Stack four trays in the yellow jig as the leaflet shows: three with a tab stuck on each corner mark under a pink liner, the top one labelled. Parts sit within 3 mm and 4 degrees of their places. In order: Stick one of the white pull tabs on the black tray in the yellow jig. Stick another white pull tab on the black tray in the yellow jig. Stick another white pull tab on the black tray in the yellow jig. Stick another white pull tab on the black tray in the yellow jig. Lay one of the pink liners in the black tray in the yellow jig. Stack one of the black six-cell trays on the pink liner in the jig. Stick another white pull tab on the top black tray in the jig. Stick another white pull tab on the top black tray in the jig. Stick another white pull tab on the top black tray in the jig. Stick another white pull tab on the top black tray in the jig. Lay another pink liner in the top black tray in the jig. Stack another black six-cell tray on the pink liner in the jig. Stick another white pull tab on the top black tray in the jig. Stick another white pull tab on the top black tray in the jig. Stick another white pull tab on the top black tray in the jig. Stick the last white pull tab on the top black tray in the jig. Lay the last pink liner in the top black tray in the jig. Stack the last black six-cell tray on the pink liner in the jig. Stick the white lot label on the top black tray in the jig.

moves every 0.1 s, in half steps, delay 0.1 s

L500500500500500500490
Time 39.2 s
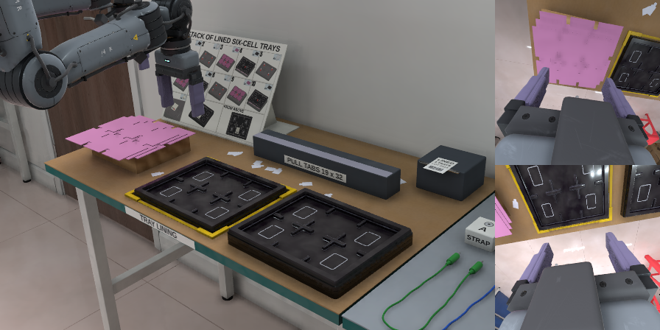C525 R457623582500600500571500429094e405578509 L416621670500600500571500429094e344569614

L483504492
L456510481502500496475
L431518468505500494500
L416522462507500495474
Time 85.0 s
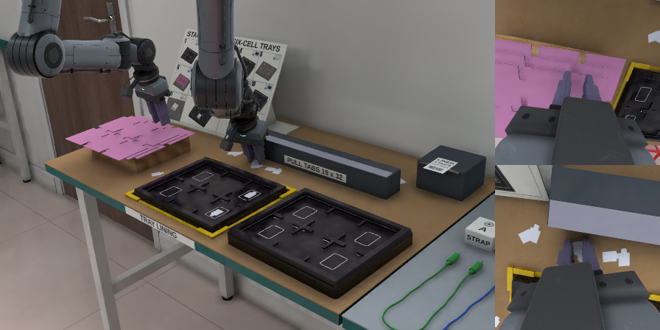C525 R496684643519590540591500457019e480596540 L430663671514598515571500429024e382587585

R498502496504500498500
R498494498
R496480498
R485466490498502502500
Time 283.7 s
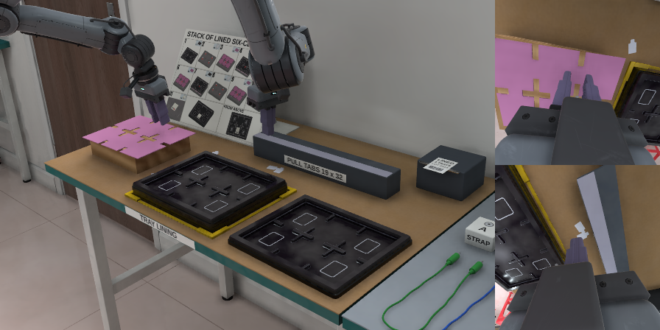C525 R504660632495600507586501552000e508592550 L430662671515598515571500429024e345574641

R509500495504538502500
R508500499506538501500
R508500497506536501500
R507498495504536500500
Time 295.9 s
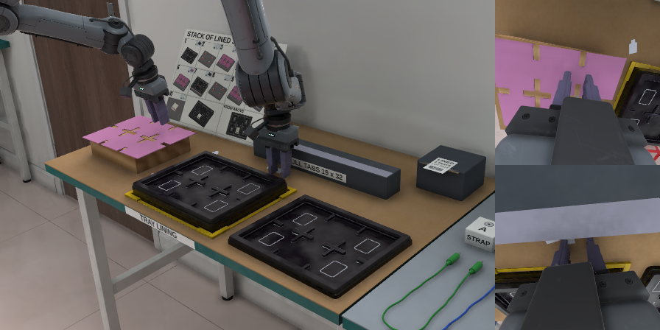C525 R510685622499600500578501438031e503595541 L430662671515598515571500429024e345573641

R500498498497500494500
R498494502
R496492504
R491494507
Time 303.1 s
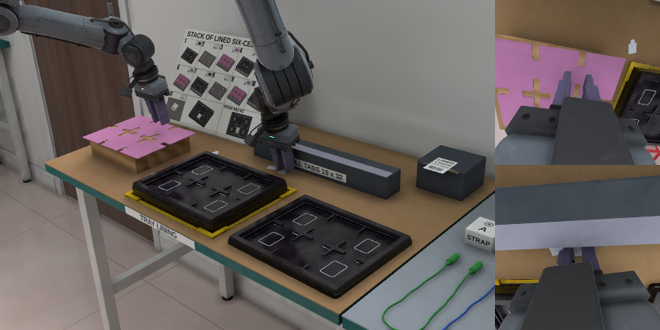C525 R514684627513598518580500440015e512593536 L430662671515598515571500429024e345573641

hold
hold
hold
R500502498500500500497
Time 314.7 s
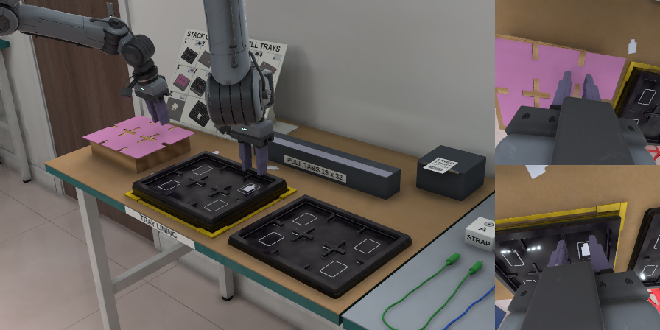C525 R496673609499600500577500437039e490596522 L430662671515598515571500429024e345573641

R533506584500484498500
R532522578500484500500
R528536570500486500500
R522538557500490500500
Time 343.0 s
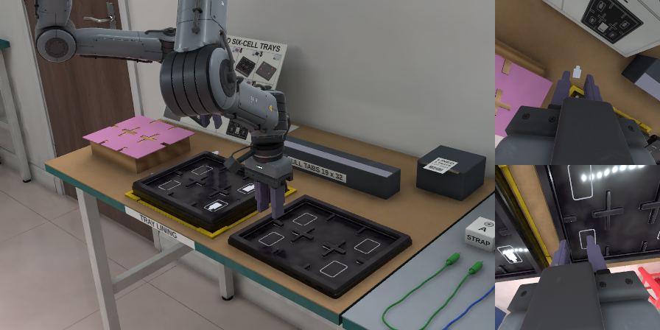C525 R507673547500600500571500429033e477573476 L467670664507598517593500462027e379591643

R581506439 L502554500502500500500
R581506439 L500528500
R582504437
R580504436500502500500 L500500500
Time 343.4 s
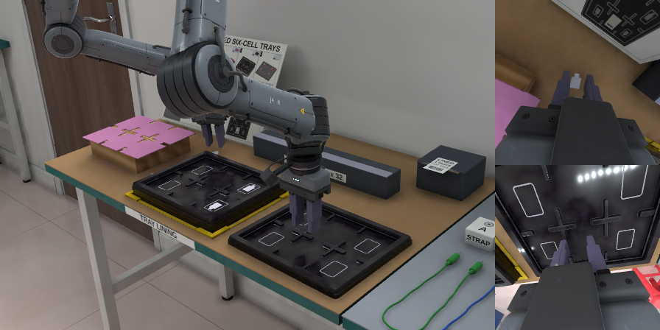C525 R525675533500600500570500429033e480573476 L467680664507598518593501462027e381591646

R581506439e547494491
R581506439
R581504441
R564502453
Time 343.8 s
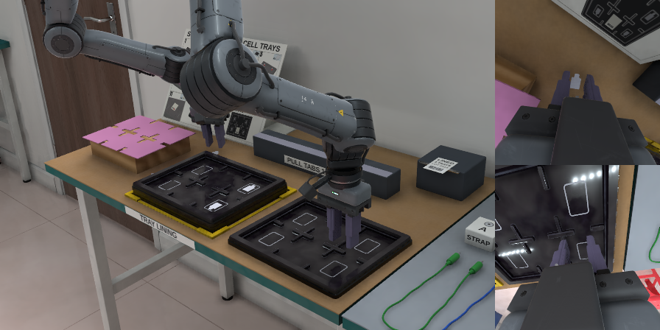C525 R542676518500600500569500428033e491572474 L467680664507598518593500462027e381591646

R544502465
R522502482
R507500495
hold
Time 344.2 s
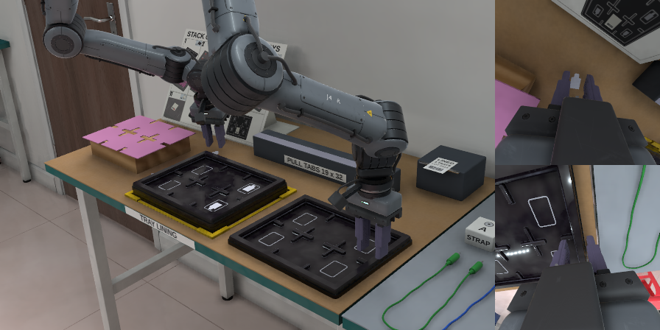C525 R550676512500600500569500428033e495572474 L467680664507598518593500462027e381591646

hold
L500514500498498500500
L500528500496498500500
L500524500
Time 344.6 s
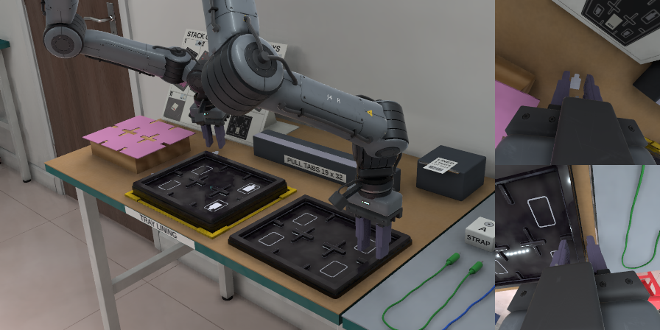C525 R550676512500600500569500428033e495572474 L467682664507598517593500463027e383591645

L502514500498500500500
hold
hold
hold
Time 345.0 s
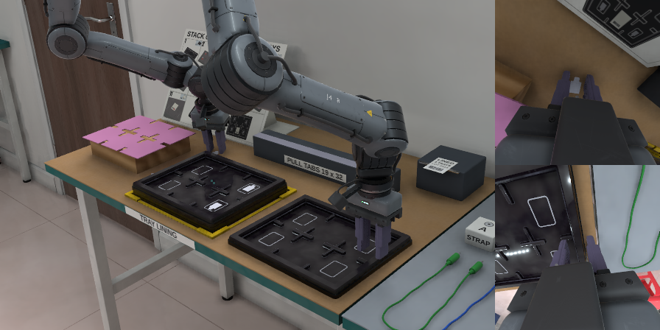C525 R550676512500600500569500428033e495572474 L467685664506599516593500463027e384591645

L500502500500500500497
hold
L500502500500500500496
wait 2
L500502500500500500497
hold
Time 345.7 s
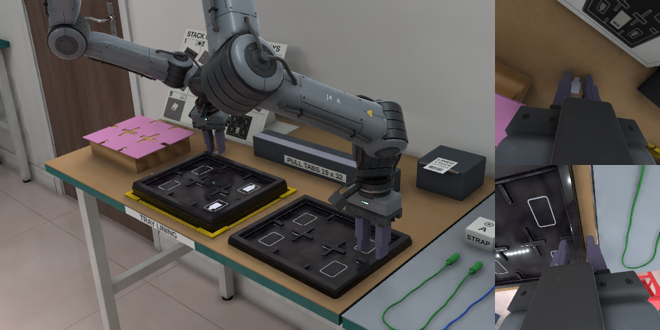C525 R550676512500600500569500428033e495572474 L467685664506599516593500463020e384592645

L500502500500500500497
hold
L498502500500502500497
hold
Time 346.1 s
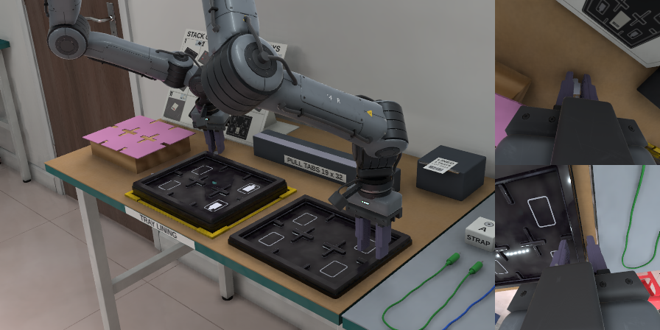C525 R550676512500600500569500428033e495572474 L467685665506599516593500463014e384592645

hold
L498498500
L498492500502498500512
L496488498504486498500e489496505
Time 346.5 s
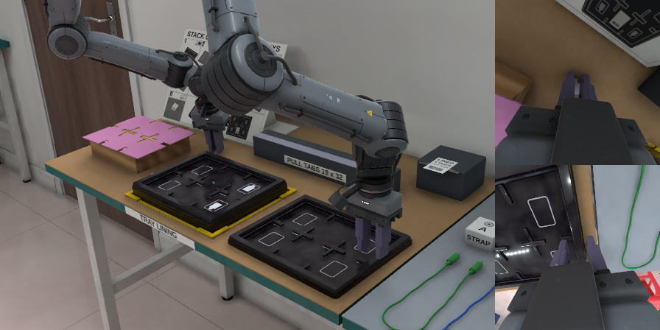C525 R550676512500600500569500428033e495572474 L467684664506599516593500463014e383591645

L493490493506478497500
L495494493504484498500
hold
hold
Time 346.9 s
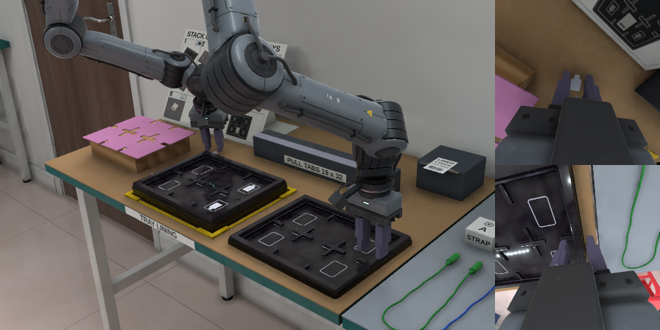C525 R550676512500600500569500428033e495572474 L466682663505598519596500474026e382591645

hold
hold
hold
hold
L500504502500502500500
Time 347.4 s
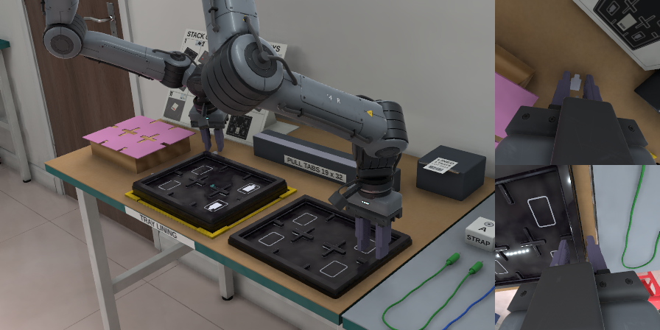C525 R550676512500600500569500428033e495572474 L466682663505598519596500473026e382591645

L500510502
L500512502502502500500
L500510500
L500506500
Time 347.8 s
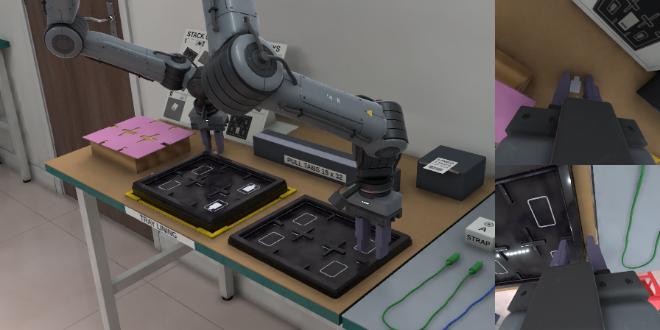C525 R550676512500600500569500428033e495572474 L466684664506598520596500472026e383591646

hold
L500502500500500500497
hold
hold
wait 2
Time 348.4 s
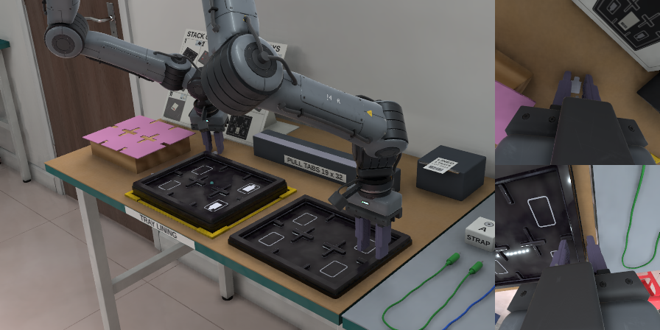C525 R550676512500600500569500428033e495572474 L466684664506598520596500472023e383591646

L500502500500500500497
hold
L498502500500500500497
hold
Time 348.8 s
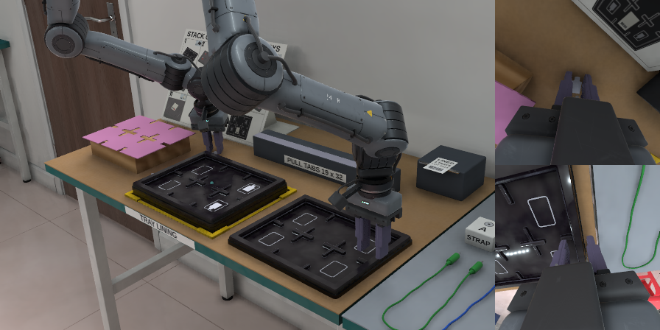C525 R550676512500600500569500428033e495572474 L466684664506598520596500472019e383591646

hold
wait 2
L500504498500500498500
L502504498
L502504498498498498500
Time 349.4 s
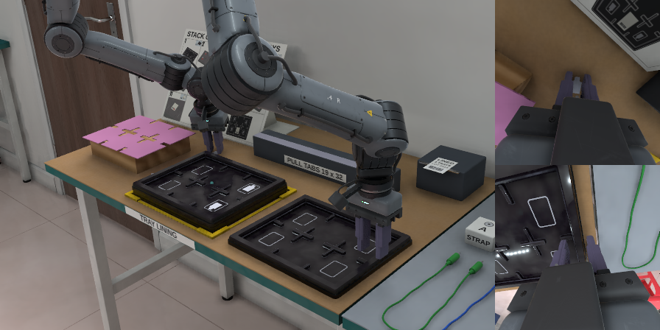C525 R550676512500600500569500428033e495572474 L467684664507598520596499472019e382591646

L502504498
L502504496500500500500
hold
L502504498
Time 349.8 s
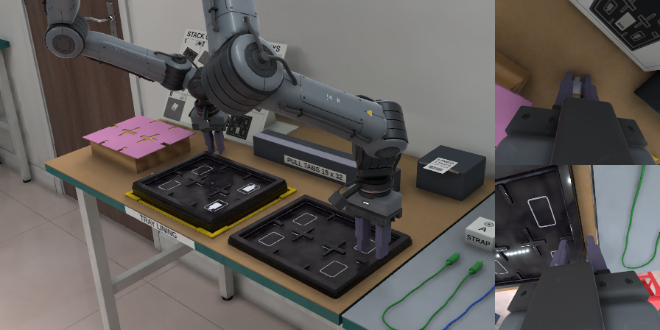C525 R550676512500600500569500428033e495572474 L468684664507598520596499472019e383591646

L502504498
hold
hold
hold
L500504498500500502496
